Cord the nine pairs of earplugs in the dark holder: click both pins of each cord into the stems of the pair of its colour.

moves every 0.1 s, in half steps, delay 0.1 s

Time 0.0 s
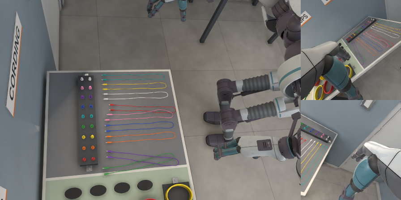C562 R557703456500600500400500503119t521486652i530630654m506630655e612679564 L615710310500600500600500498119t521514652i530370654m506370654e717731271

hold
B501501500
B504505502
B508510504
B511516505
B515521506
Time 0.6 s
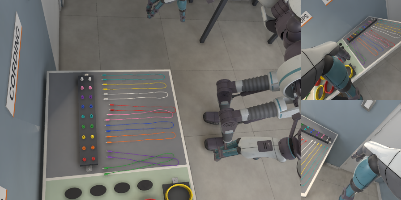C562 R555703453500600499400500503119t521486652i530630654m506630655e608679559 L615709307499600500600501498119t521514652i530370654m506370654e716731267

B518525508
B521529510
B524532511
B526535511
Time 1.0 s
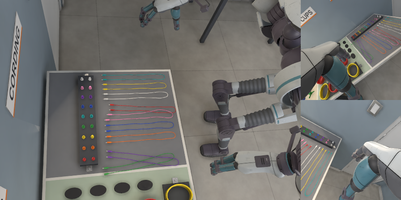C562 R546703437500600500400500500119t521486652i530630654m506630655e596679544 L609709294499600500600501501119t521514652i530370654m506370654e712731255

B527537512
B528538513
B528539513
B528539512
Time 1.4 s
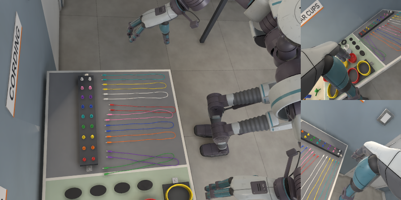C562 R534703415500600500400500496119t521486652i530630654m506630655e580679524 L603710274500600500600500504119t521514652i530370654m506370654e706731239

B527538512
B526536512
B525533511
B523530510
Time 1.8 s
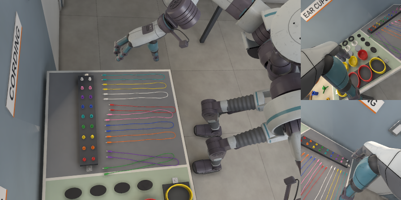C562 R523703393500600500400500493119t521486652i530630654m506630655e566679504 L597710254500600500600500508119t521514652i530370654m506370654e702731224

B520527509
B516523508
B513519506
B510514505
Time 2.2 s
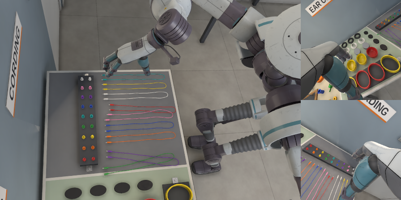C562 R516704377500600500400500491119t521486652i530630654m506630655e557679490 L593710240500600500599500510119t521514652i530370654m506370654e699731213

B506508503
hold
hold
hold
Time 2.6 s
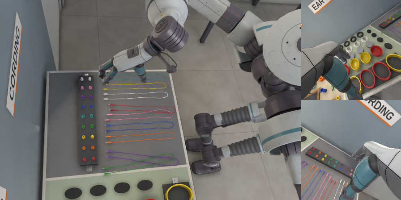C562 R514704373500600500401500490119t521486652i530630654m506630655e555679487 L592710237500600500599500511119t521514652i530370654m506370654e699731211

hold
hold
hold
hold
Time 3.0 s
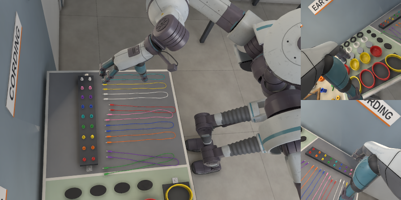C562 R515703373500600500401500490119t521486652i530630654m506630655e555679488 L592710237500600500599500511119t521514652i530370654m506370654e699731211

hold
hold
Ri498500500m500490500
Ri496500500m500463493
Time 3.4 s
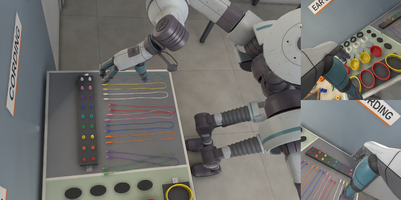C562 R515703373500600500401500490119t521486652i530630654m506628655e555679488 L592710237500600500599500511119t521514652i530370654m506370654e699731211

Ri493500499m501435468
Ri493500499m502438449
Rm503463448
hold
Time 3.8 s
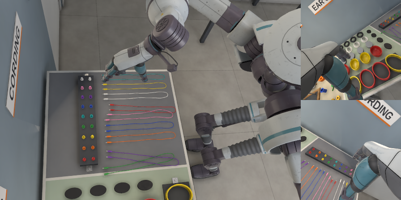C562 R515703373500600500401500490087t521486652i522629653m508557607e555679488 L592710237500600500599500511119t521514652i530370654m506370654e699731211

hold
Rm501499496
hold
hold
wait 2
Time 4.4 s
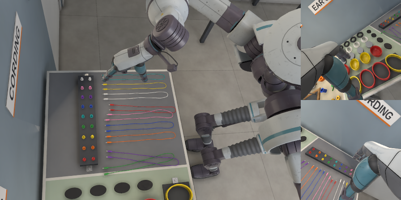C562 R515703373500600500401500490085t521486652i521629653m509554593e555679488 L592710237500600500599500511119t521514652i530370654m506370654e699731211

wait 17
R498500499
R496502499499498502500
R491504499497496505500
R486506500494494506500
R481506499493490507500e511508519
R477506499493488510500e514508526
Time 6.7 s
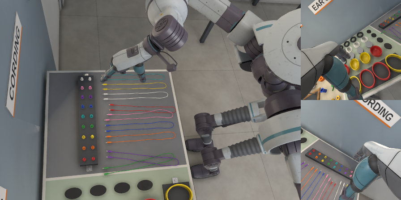C562 R512704373497600497401497487085t521486652i521629653m509554593e556681490 L592710237500600500599500511119t521514652i530370654m506370654e699731211

R472506498491486513500e517508528
R469506499490484515500e518520534
R467506502489482519500e522522536
R466508504488480521500e525524538
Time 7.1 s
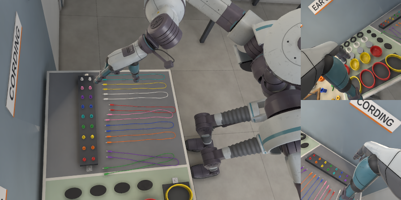C562 R506705372488599490404486476085t521486652i521629653m509554593e559683496 L592710237500600500599500511119t521514652i530370654m506370654e699731211

R468506505489478524500e530520544
R469502506489476527500e532526546
R473502508490474529500e535526545
R475504512493472532500e538528547
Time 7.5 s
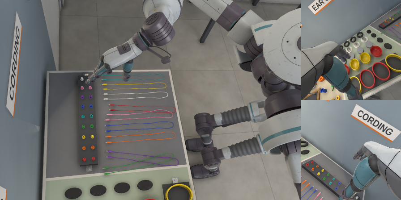C562 R499706373473594481413468463085t521486652i521629653m509554593e566688505 L592710237500600500599500511119t521514652i530370654m506370654e699731211

R480502515494472534500e543526551
R486500517494470537500e545524547
R494502516496468538500e547526548
R500502507499468538500e541518542
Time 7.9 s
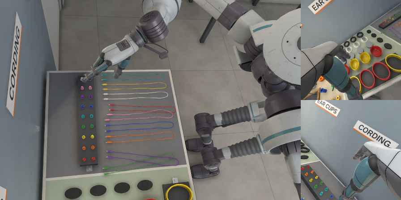C562 R494705376453583470437445446085t521486652i521629653m509554593e574693514 L592710237500600500599500511119t521514652i530370654m506370654e699731211

R504508493500466536500e530510527
R509510479501462534500e521500519
R516514477501462534500e515500513
R522518478501462534500e512502511
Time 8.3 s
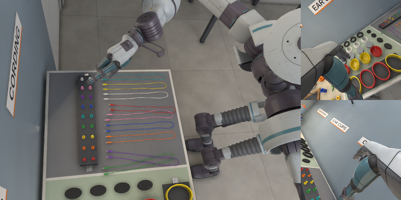C562 R495706373444572459464434434085t521486652i521629653m509554593e579693519 L592710237500600500599500511119t521514652i530370654m506370654e699730211

R530522484502460533500
R536526490503460531500
R541528493503462528500
R547532495504462527500
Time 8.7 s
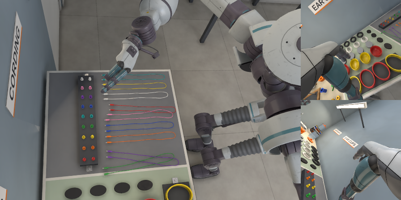C562 R501710369441559444500431427085t521486652i521629653m509554593e582694521 L592710237500600500599500511119t521514652i530370654m506370654e698731211

R549534499502462526500
R550534505503464524500
R549538509503466521500
R551536510502466518500
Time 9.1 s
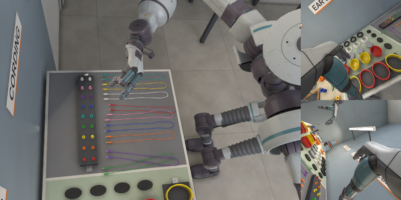C562 R512717369447549431531436430085t521486652i521629653m509554593e585694523 L592710237500600500599500511119t521514652i530370654m506370654e698731211

R549536513503468517500
R546532514503470514500
R542530516502474511500e507496504
R538528516502478511500e505492503
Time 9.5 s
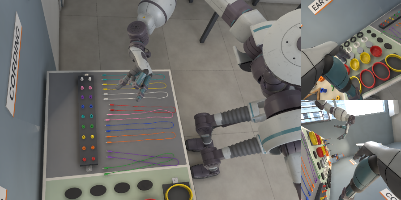C562 R523724371457544421554442438085t521486652i521629653m509554593e587694525 L592710237500600500599500511119t521514652i530370654m506370654e698731211

R533524515502480508500e503492502
R528520512501482506500e500496500
R522516510501486506500e502498501
R516512508501490503500e502500501
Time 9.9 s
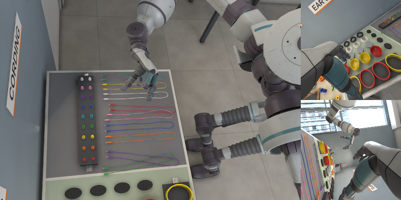C562 R530728374465542416565446446085t521486652i521629653m509554593e588693525 L592710237500600500599500511119t521514652i530370654m506370654e699730211

R508506506e500498500
R503502502
hold
hold
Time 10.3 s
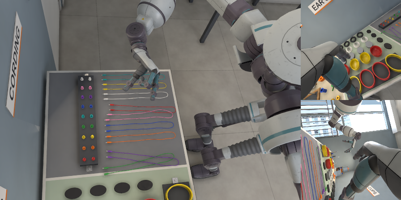C562 R532730375468542415567447448085t521486652i521629653m509554593e588693526 L592710237500600500599500511119t521514652i530370654m506370654e698731211

hold
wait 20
R500500500501500503500i500497501 L500498500
R500502500501502510500t500503501i500489502 L500490500
R500502500501502517500t500507502i500486502 L500482500
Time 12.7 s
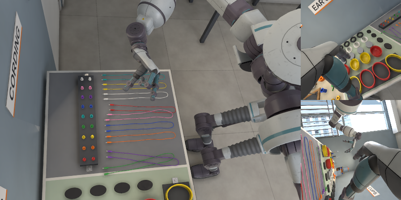C562 R532730375466541416568449448083t521487652i521626654m509554593e588693526 L592709237500600500599500511119t521514652i530370654m506370654e698730211

R500504500503498524500t500510501i500486501 L500476500
R496504502507492529500t500511501i500489500 L500478500
R492506502514480529500t500511500i500490500 L500486500
R486510503522468524500t499510499i500489495
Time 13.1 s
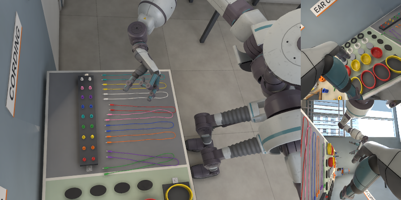C562 R531731376464539415580466450062t522499654i521609655m509554593e587692525 L593705237500600500599500511119t521514652i530370654m506370654e696728210

R481512499530458516500t500510500i501489490e437436443 Le500502500
R477512499540452505500t500509499i502490484
R476512500547448502500t501509495i503491485
R476514500548446503500t501511487i502491490
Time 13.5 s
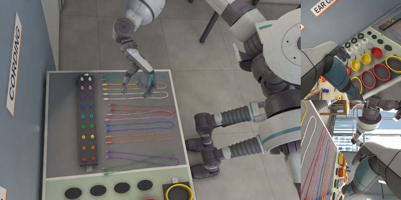C562 R528734376488557419595482473042t522512652i524594639m509554593e573679511 L592705237500600500599500511119t521514652i530370654m506370654e696728210

R477514499549446506500t502511482i502490496
R478514497550446507500t501509485i501490500e424428372
R478514497550446512500t501509491i501490500e435430370
R481514497548448515500t500509497i501490500e445436369
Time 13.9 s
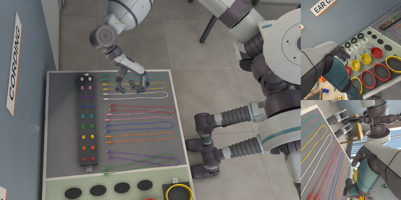C562 R524738377511581442599492507023t524525634i526582636m509554593e557665486 L592705237500600500599500511119t521514652i530370654m506370654e696727210

R482516498548448518500t501509499i501495500
R482516498549448521500t500507500i500496500
R482518498547448524500t500507500i500498500
R484518499543448526500t500508500
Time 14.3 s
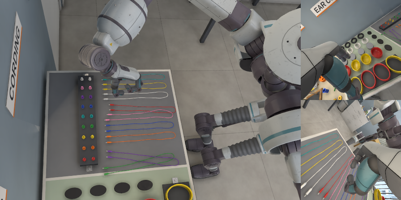C562 R521742379514596475591497541010t524535634i526575635m509554593e550656462 L592705237500600500599500511119t521514652i530370654m506370654e696727210

R486518500542448528500t500500499i500497499e491456398
R486520500539448531500t501508496i502489495m500500497e499452401
R486520500537446534500t500499500i500501500m499500500
R486520503534446535500t500502501i500503501
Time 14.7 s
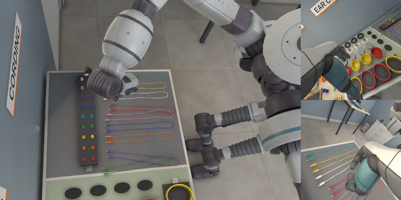C562 R517747380497600504570499572000t525541631i528568633m509554591e549647443 L592705237500600500599500511119t521514652i530370654m506370654e696728210

R487522506532444531500t500498501i499504502m500500501e501484445
R483524508529440524500t500503501i500502501e495504465
R480526508523438516500e495508479
R480526508518438512500e491522503
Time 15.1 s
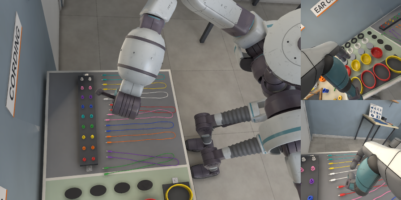C562 R512751382475595517535492593002t524541633i527574635m509554593e548647435 L592705237500600500599500511119t521514652i530370654m506370654e696728210

R483522508511442512500t500501500e494518527
R484522509503448514500e501504534
R485520512498456513500e508490532
R490520508497464512500e506494531
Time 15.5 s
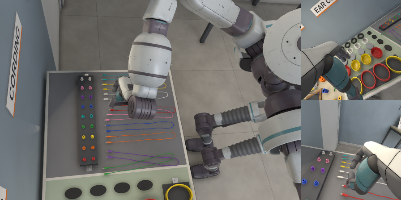C562 R507755383462592509499490599002t524542633i527574635m509554593e548648441 L592705237500600500599500511119t521514652i530370654m506370654e696728210

R494522506497474508500e500508529
R496522502497486505500e493524524
R499516502498494503500
R500506500
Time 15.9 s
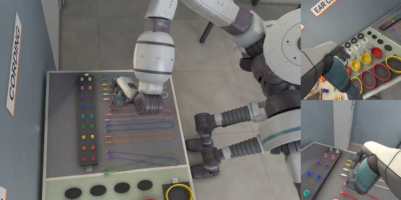C562 R506760384457590502487491599002t524542633i527574635m509554593e547651445 L592705237500600500599500511119t521514652i530370654m506370654e696728210

hold
hold
hold
R494502501
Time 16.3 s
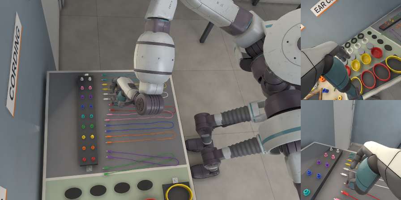C562 R506759384457590502487491599002t524542633i527574635m509554593e547651445 L593705237500600500599500511119t521514652i530370654m506370654e696728210

R490504501
R488504499
R489502498
R489502498
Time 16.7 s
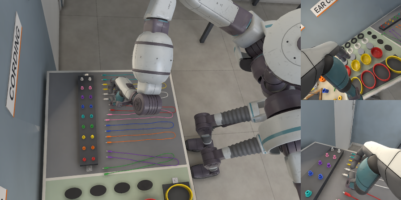C562 R504760384457590502487491599002t524542633i527574635m509554593e547652445 L592705237500600500599500511119t521514652i530370654m506370654e696728210

R489502498
R491504499
R491504499
R491506499
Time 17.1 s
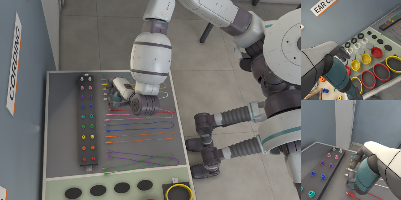C562 R502761383457590502487491599002t524542633i527574635m509554593e547653444 L592705237500600500599500511119t521514652i530370654m506370654e696728210

R494508498
R497510501
R498510499
R498510499
